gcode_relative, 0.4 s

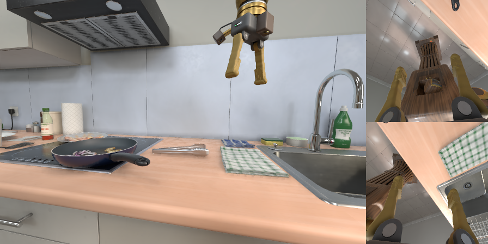R 322 -413 1176, -1 3 -100, -15 -99 -3, 100. L 361 -49 1243, 0 1 -100, 0 -100 -1, 100. Camera 157 -61 1097, 74 -66 -9, -67 -75 1

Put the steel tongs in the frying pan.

T1 G91 G1 X85.3 Y-8.0 Z-47.4 A6.5 B0.2 C-21.5 S100.0
